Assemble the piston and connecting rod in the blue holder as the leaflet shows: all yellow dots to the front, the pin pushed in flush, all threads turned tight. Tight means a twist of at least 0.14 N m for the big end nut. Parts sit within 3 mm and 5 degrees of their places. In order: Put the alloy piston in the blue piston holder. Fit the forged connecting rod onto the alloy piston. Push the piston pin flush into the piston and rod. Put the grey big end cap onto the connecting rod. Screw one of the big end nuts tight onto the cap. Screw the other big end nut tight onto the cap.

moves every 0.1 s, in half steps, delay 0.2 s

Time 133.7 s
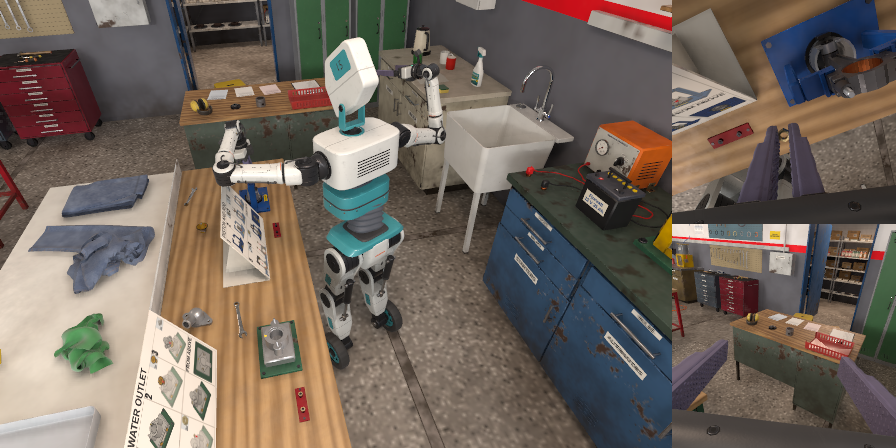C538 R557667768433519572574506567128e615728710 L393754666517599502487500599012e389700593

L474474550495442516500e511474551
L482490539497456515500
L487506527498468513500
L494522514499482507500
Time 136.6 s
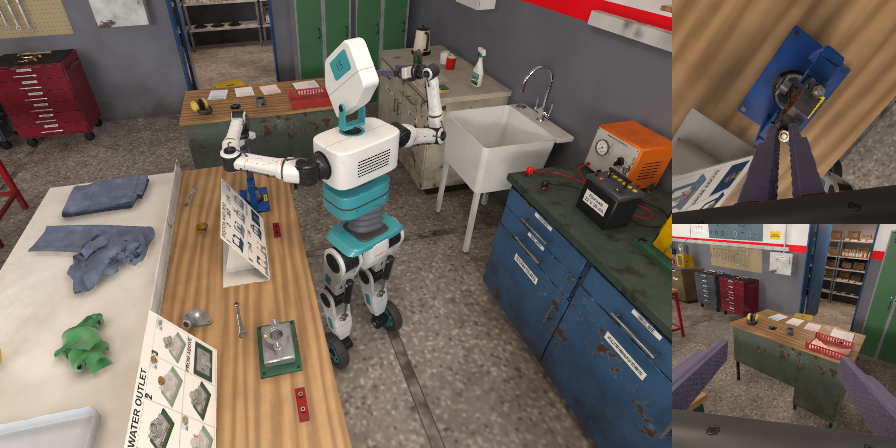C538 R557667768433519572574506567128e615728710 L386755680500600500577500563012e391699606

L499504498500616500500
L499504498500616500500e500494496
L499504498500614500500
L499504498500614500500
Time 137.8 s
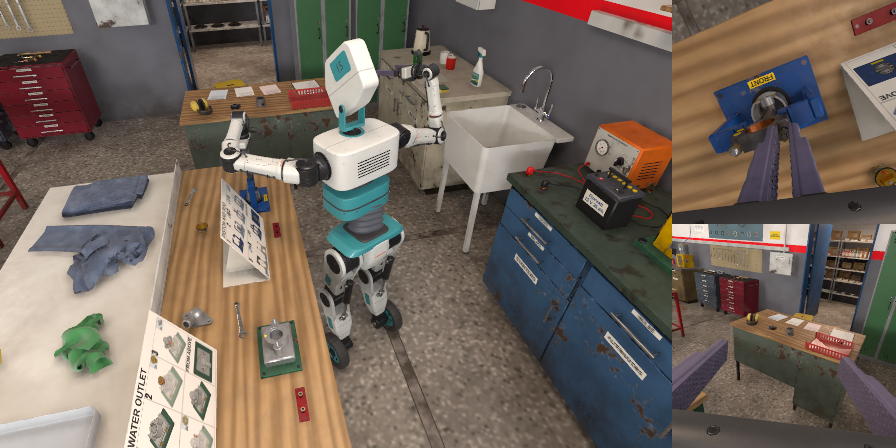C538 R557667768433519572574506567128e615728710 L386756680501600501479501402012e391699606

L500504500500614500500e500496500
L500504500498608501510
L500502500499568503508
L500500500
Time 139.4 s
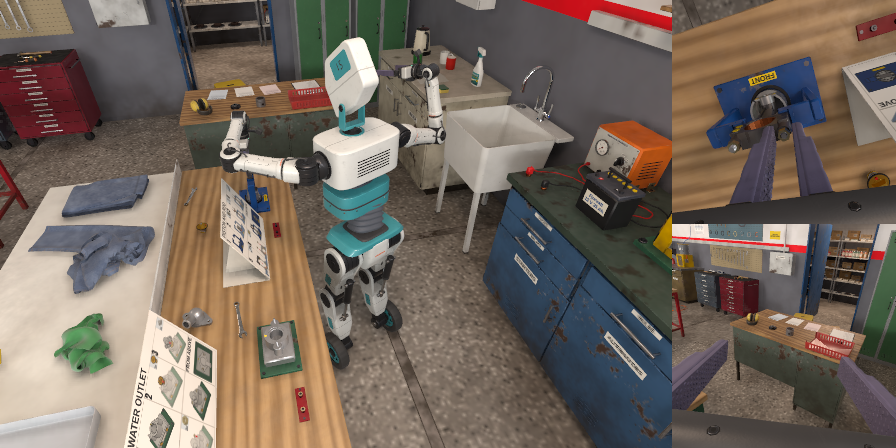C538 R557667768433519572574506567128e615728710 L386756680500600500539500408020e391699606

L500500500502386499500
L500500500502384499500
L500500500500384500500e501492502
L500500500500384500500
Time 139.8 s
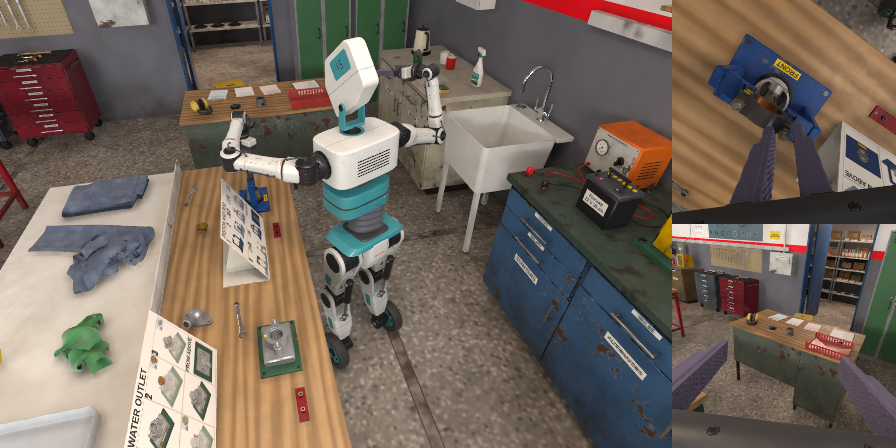C538 R557667768433519572574506567128e615728710 L386756680500600500592500461020e391699606

L500498500500386500500
L500500500500386500500
L500502500500384500500
L500500500500384500500
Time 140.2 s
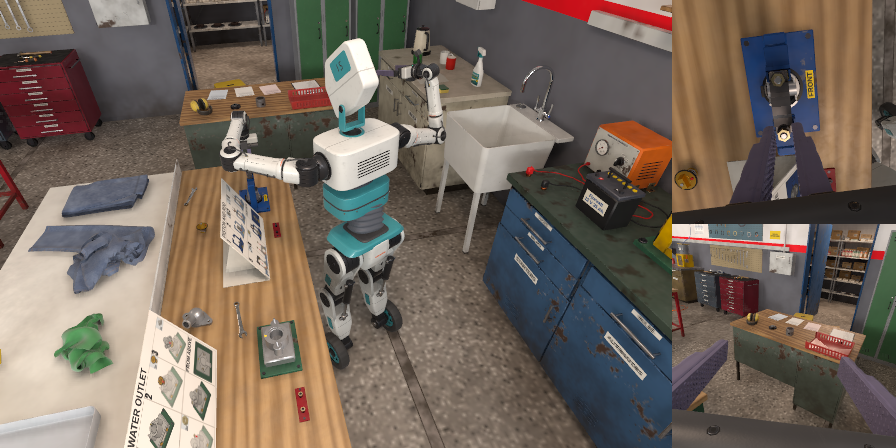C538 R557667768433519572574506567128e615728710 L386756680500600500584500554020e391698606

L500500500500384500500
L500500500500386500500
L500500500500386500500
L500500500500384500500
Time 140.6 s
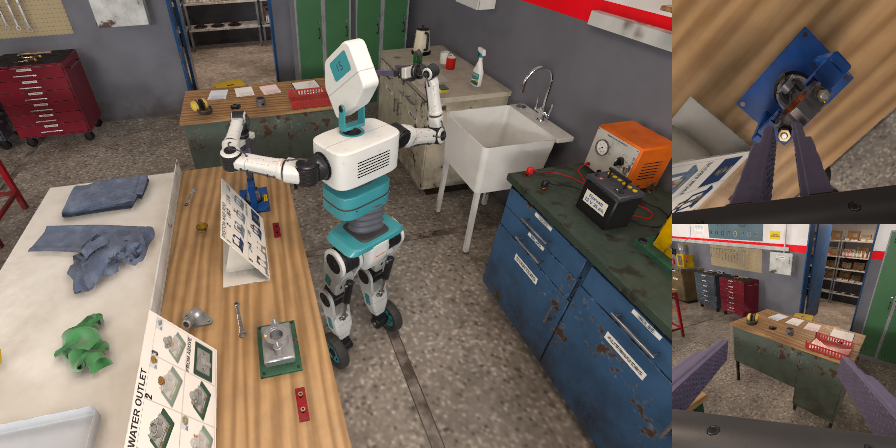C538 R557667768433519572574506567128e615728710 L386756680500600500523500597020e391698606

L500500500500384500500
L500500500500392500480
L500500500500434500500e500492500
L500500500500478500500
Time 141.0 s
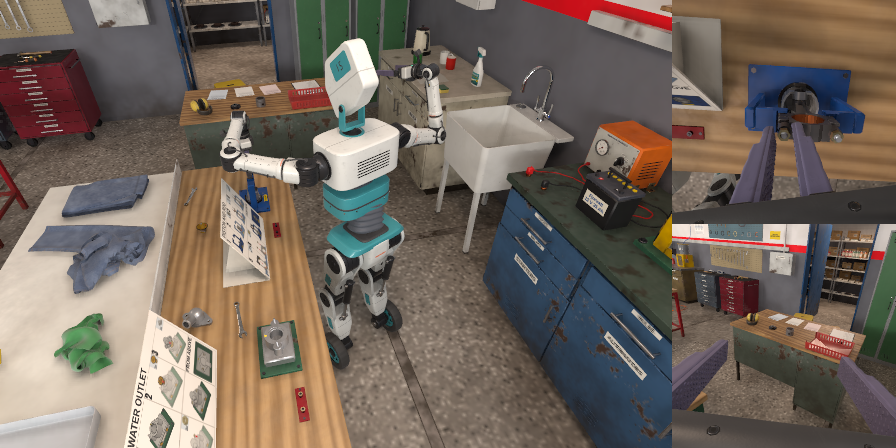C538 R557667768433519572574506567128e615728710 L386755680500600500441500580020e391699606

L500500500500496500500
hold
hold
hold
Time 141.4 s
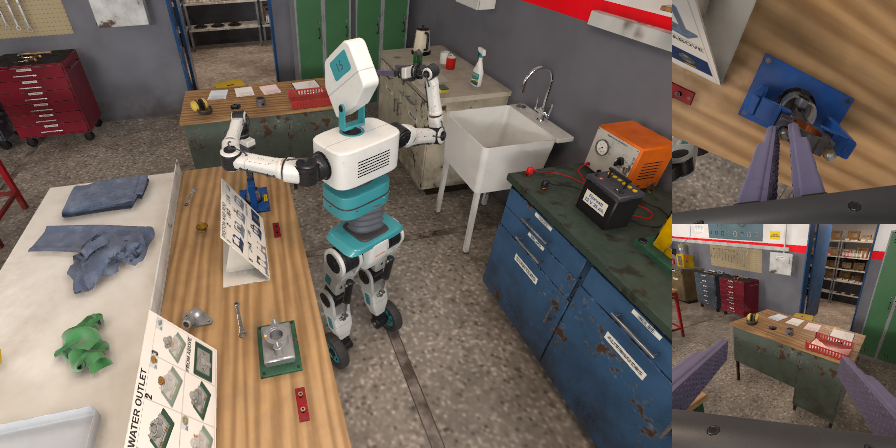C538 R557667768433519572574506567128e615728710 L386755680500600500426500567012e391698606

hold
L500502500500550500500
L500502500500598500500
L500502500500614500500
L500502500500614500500
L500502500500614500500
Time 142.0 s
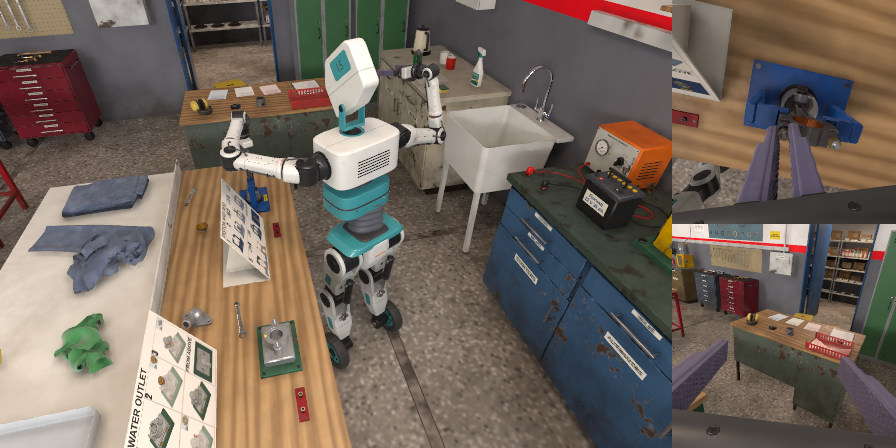C538 R557667768433519572574506567128e615728710 L386755680500600500464500593012e391698606

L500502500500616500500
L500502500500616500500
L500502500500614500500
L500502500500614500500
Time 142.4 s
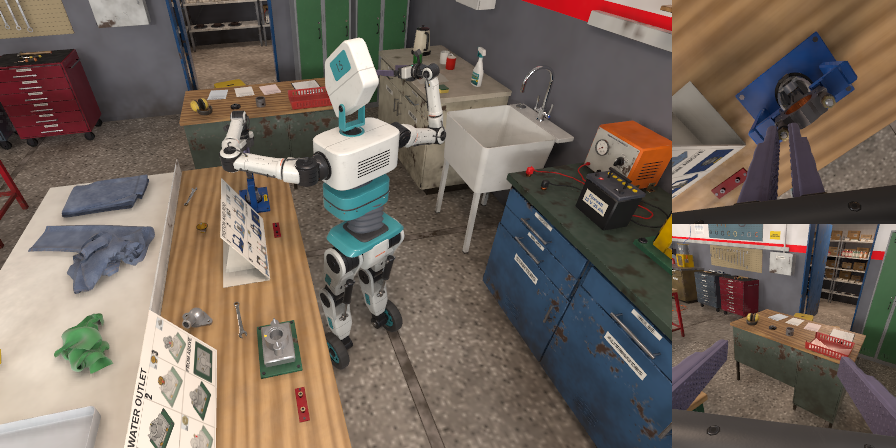C538 R557667768433519572574506567128e615728710 L386755680500600500549500587012e391699606

L500502500500616500500
L500502500500616500500
L500502500500616500500e500494500
L500502500500616500500
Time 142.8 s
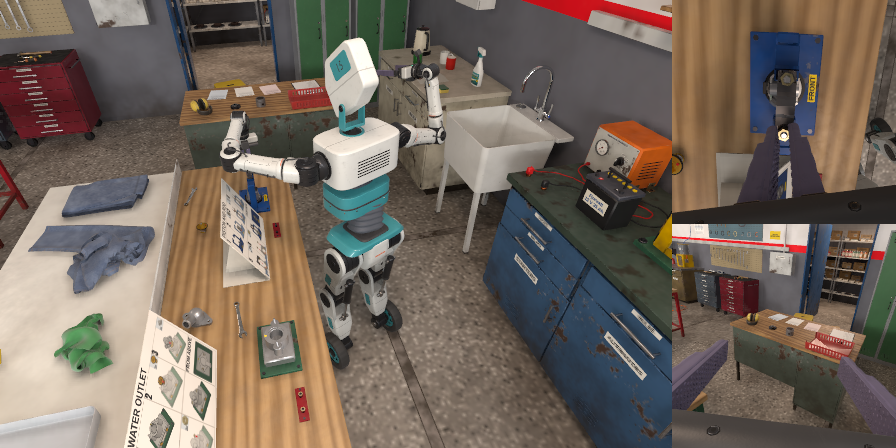C538 R557667768433519572574506567128e615728710 L386755680500600500598500519012e391699606

L500502500500616500500
L500502500500614500500
L500502500500614500500
L500502500500616500500
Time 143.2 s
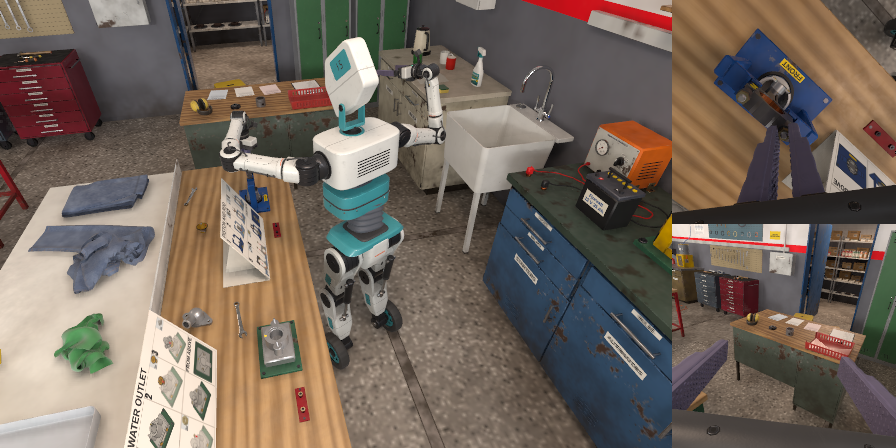C538 R557667768433519572574506567128e615728710 L386756680500600500578500437012e391698606

L500502500500616500500
L500502500500616500500
L500502500500616500500
L500502500500614500500
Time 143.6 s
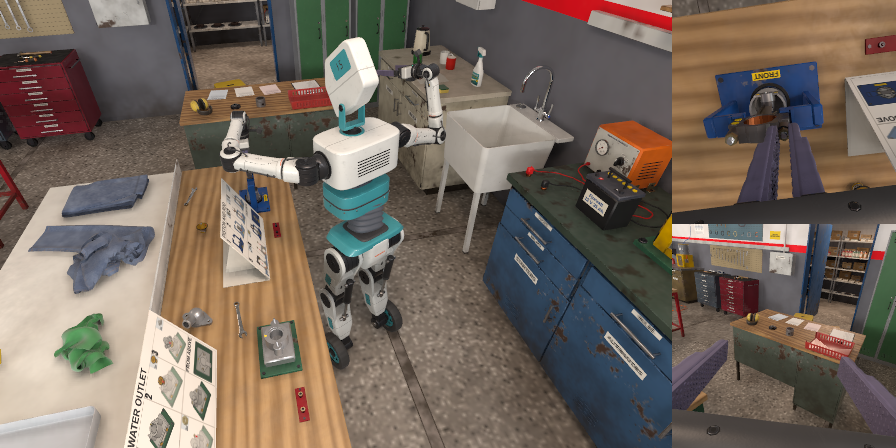C538 R557667768433519572574506567128e615728710 L386756680500600500502500400012e391699606

L500502500500614500500
L500502500500616500500
L500502500500608500510
L500502500500566500508
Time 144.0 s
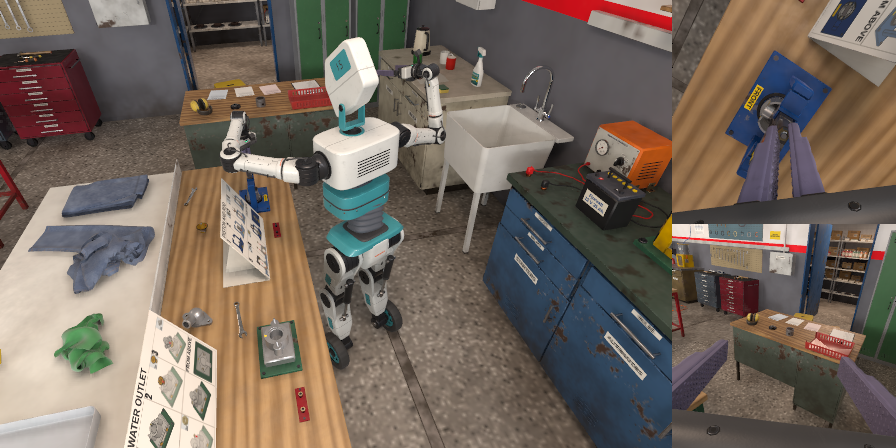C538 R557667768433519572574506567128e615728710 L386756680500600500425500434012e391699606

L500502500500524500500
hold
L500500500500492500500
L500498500500450500500e500494500
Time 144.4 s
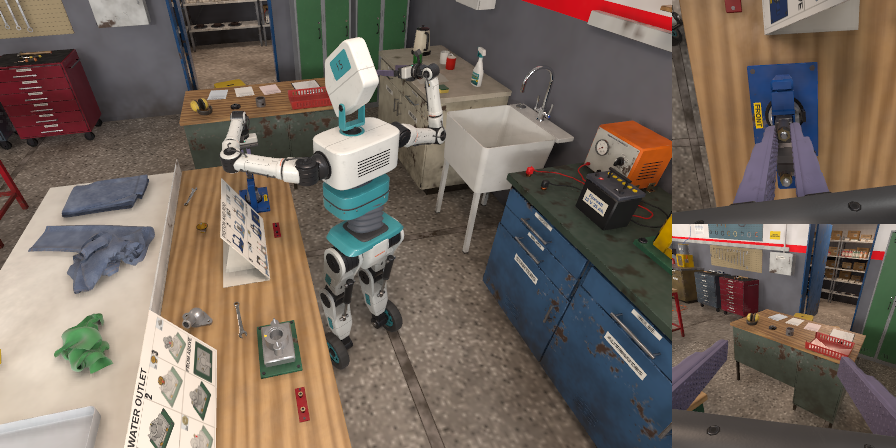C538 R557667768433519572574506567128e615728710 L386756680500600500405500470020e391700606

L500498500500406500500
L500500500500388500500
L500500500500386500500
L500500500500384500500
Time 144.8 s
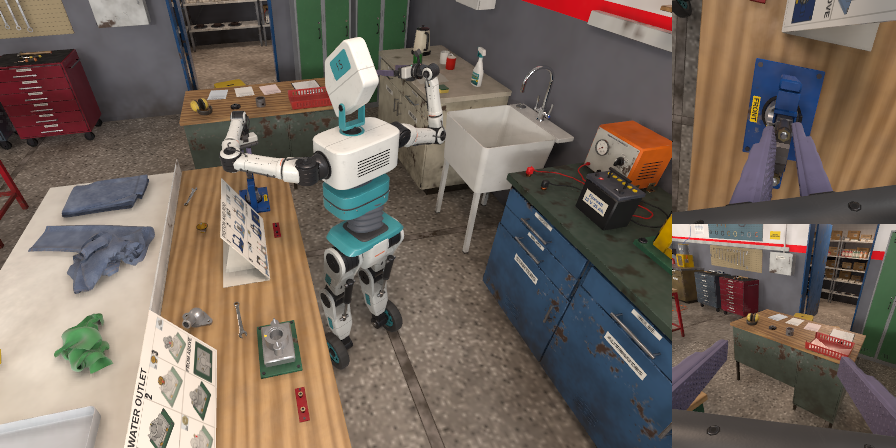C538 R557667768433519572574506567128e615728710 L386756680500600500429500430020e391699606

L500500500500384500500
L500500500500386500500e500496500
L500500500500386500500
L500500500500384500500
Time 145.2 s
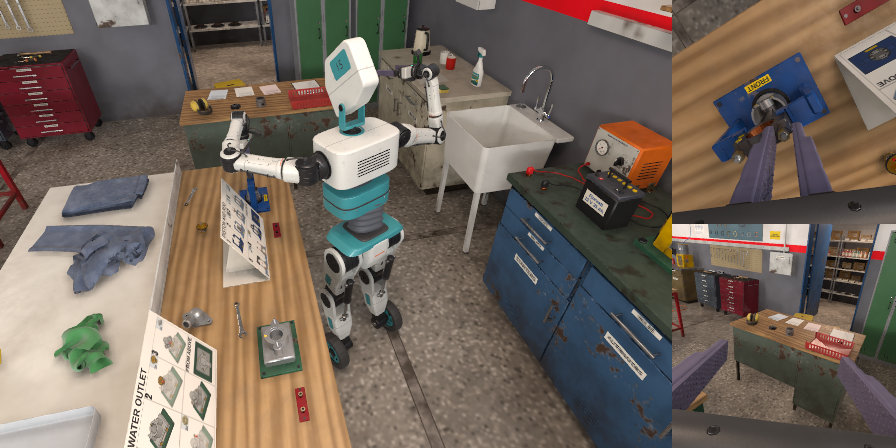C538 R557667768433519572574506567128e615728710 L386756680500600500508500400020e391699606

L500500500500384500500
L500500500500384500500
L500500500500384500500
L500500500500386500500e500496496
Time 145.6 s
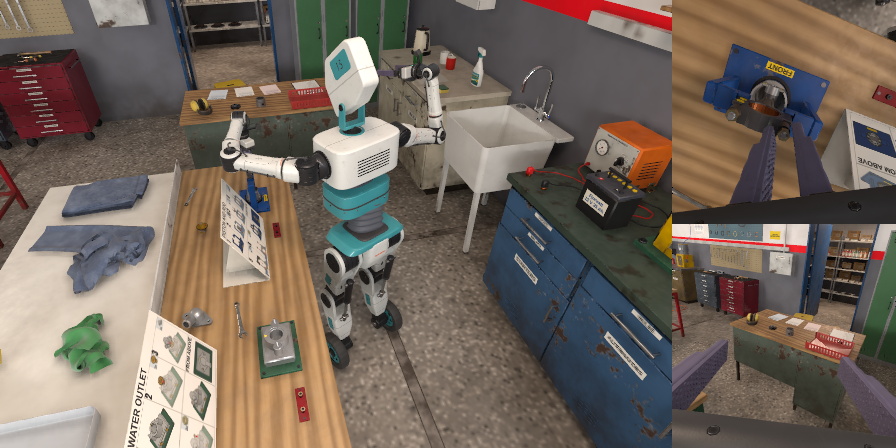C538 R557667768433519572574506567128e615728710 L386756680500600500587500451020e391699606

L500500500500386500500
L500500500501384502500
L501500502501384502500
L500500500502384499500
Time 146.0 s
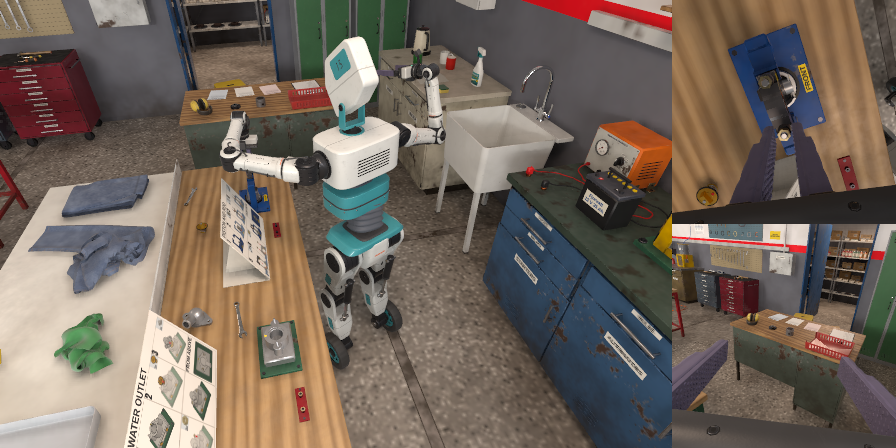C538 R557667768433519572574506567128e615728710 L386756680500600500597500525020e391699606

L500500500502386499500
L500500500500386500500e501492502
L500500500500384500500
L500498500500384500500
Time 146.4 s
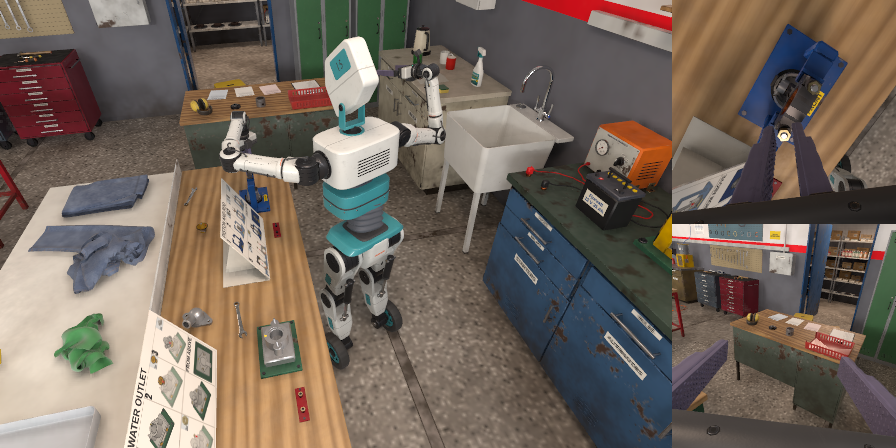C538 R557667768433519572574506567128e615728710 L386756680500600500544500590020e391698606

L500500500499384498500
L500502500499384498500
L500500500500394500480
L500500500500434500500
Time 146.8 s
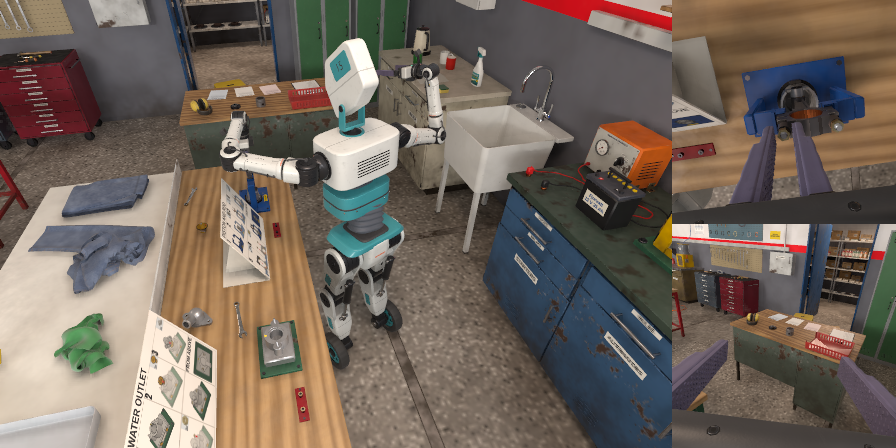C538 R557667768433519572574506567128e615728710 L386756680500600500449500586020e391698606

L500500500500476500500
hold
hold
hold
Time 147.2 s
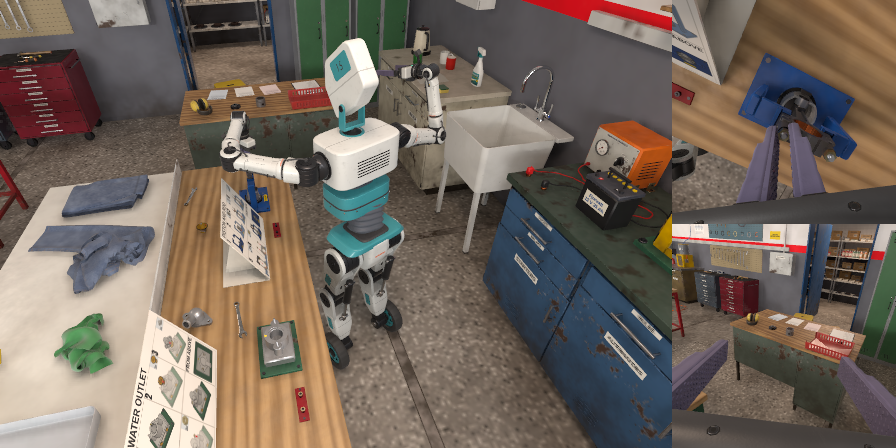C538 R557667768433519572574506567128e615728710 L386756680500600500426500567012e391698606

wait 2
L500500500500548500500
L500500500500598500500
L500500500500614500500
L500500500500614500500
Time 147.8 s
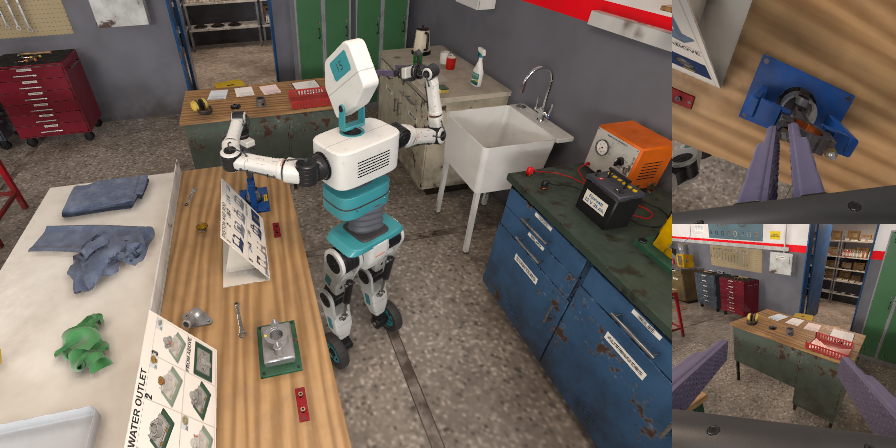C538 R557667768433519572574506567128e615728710 L386756680500600500445500583012e391699606

L500500500500616500500
L500500500501616502500
L500500500501614502500e499496498
L500500500500614500500
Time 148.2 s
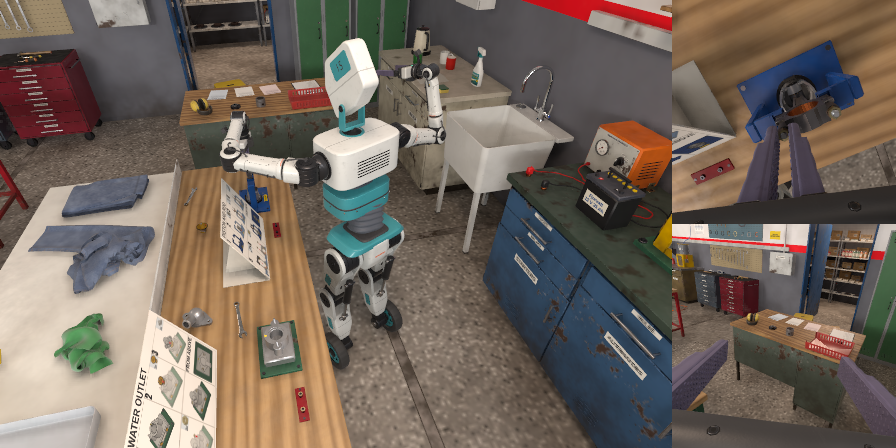C538 R557667768433519572574506567128e615728710 L386756680500600500539500592012e391699606

L500500500500616500500
L500500500500616500500
L500500500500616500500
L500500500500616500500
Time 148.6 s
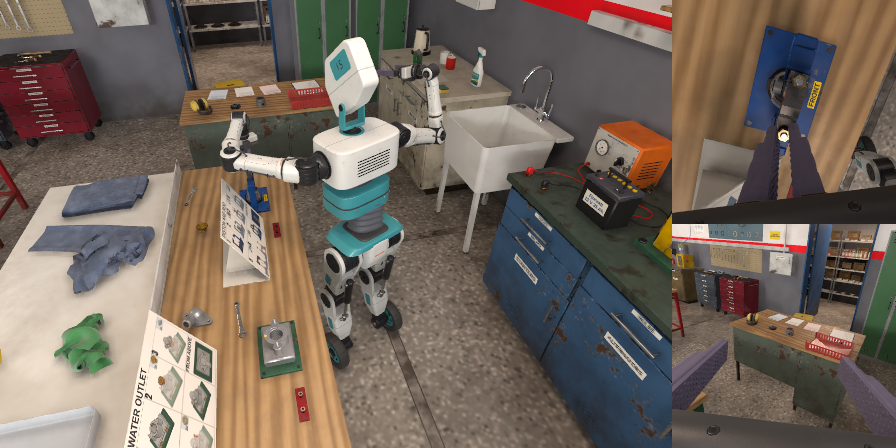C538 R557667768433519572574506567128e615728710 L386756680500600500592500540012e391699606

L500500500500614500500
L500500500500614500500
L500500500500616500500
L500500500500616500500
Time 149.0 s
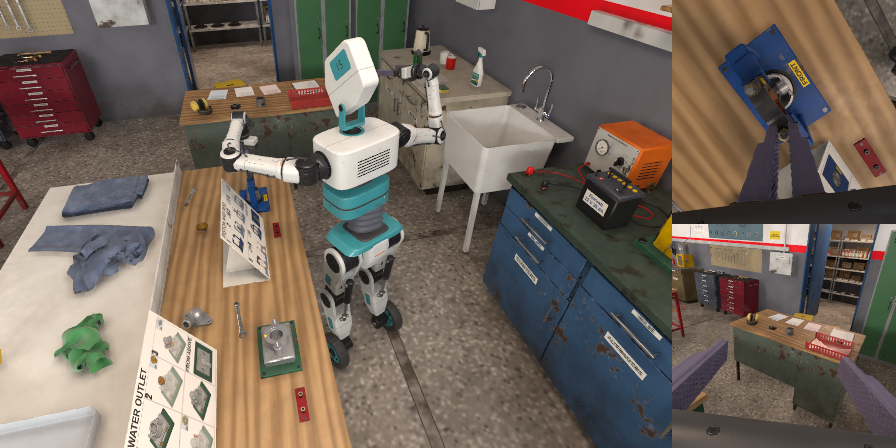C538 R557667768433519572574506567128e615728710 L386756680500600500590500456012e391699606

L500500500500616500500
L500500500500616500500e500494500
L500500500500614500500
L500500500500614500500
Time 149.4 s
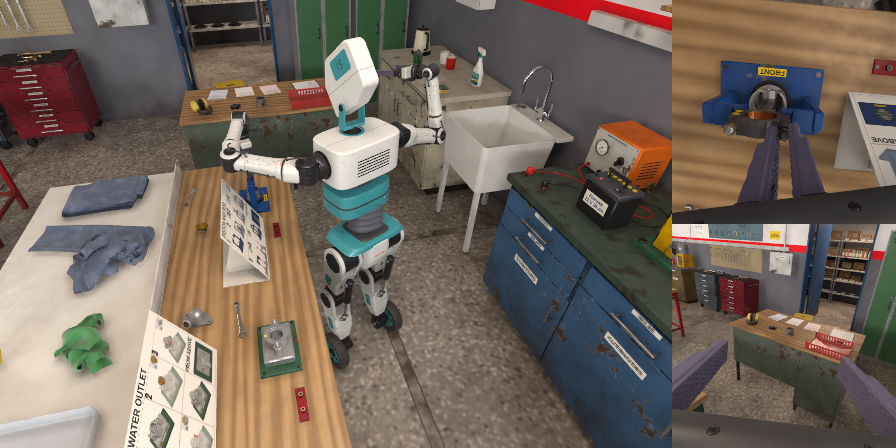C538 R557667768433519572574506567128e615728710 L386756680500600500523500403012e391699606

L500500500500616500500
L500500500500616500500
L500500500500614500500
L500500500500608500510
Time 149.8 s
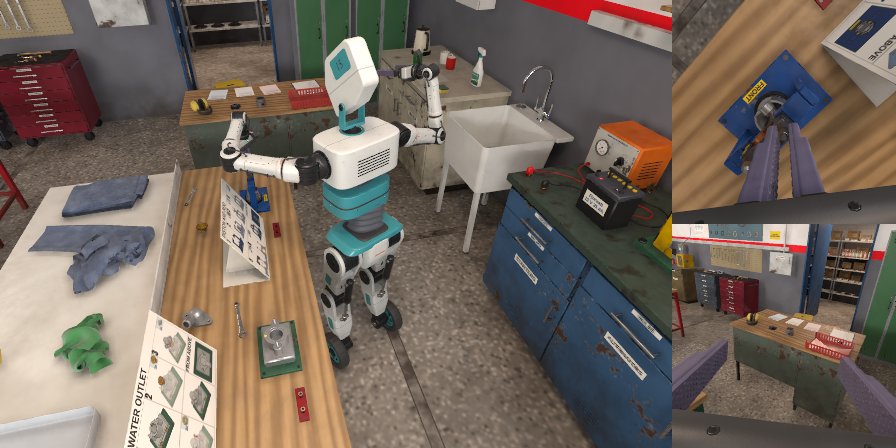C538 R557667768433519572574506567128e615728710 L386756680500600500441500420012e391699606

L500500500500568500508
hold
hold
L500500500500492500500
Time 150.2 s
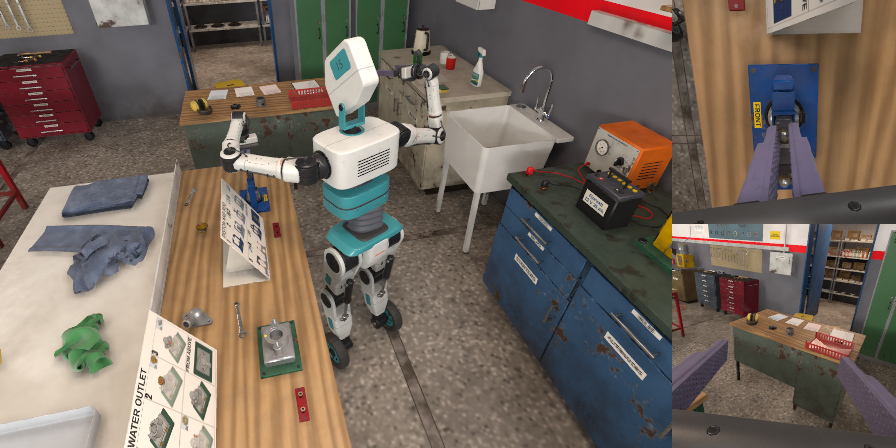C538 R557667768433519572574506567128e615728710 L386756680500600500405500470018e391699606

L500500500500452500500
L500500500500408500500
L500500500500388500500
L500500500500386500500e500496500
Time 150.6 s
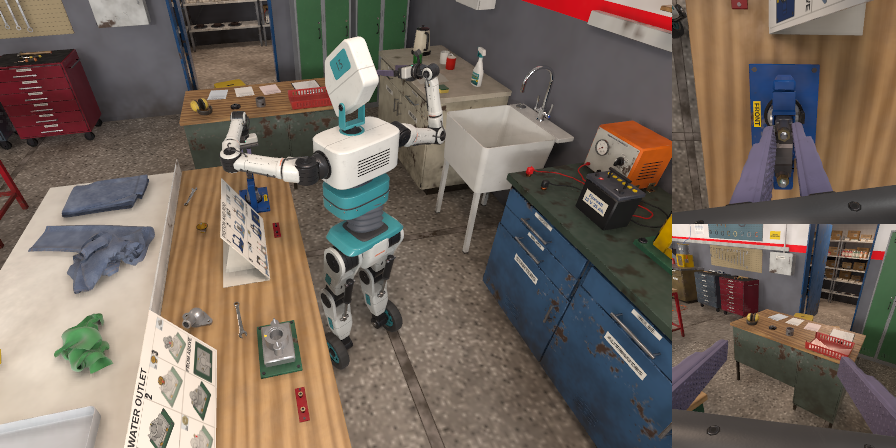C538 R557667768433519572574506567128e615728710 L386756680500600500421500438020e391699606

L500500500500384500500
L500500500500384500500
L500500500500384500500
L500500500500384500500
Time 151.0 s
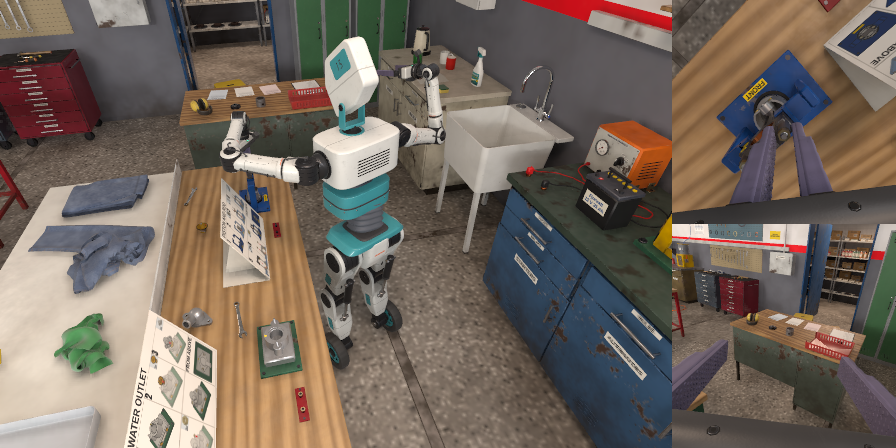C538 R557667768433519572574506567128e615728710 L386756680500600500486500401020e391699606

L500500500500386500500
L500500500500386500500e501492497
L500500500500384500500
L500500500502384499500
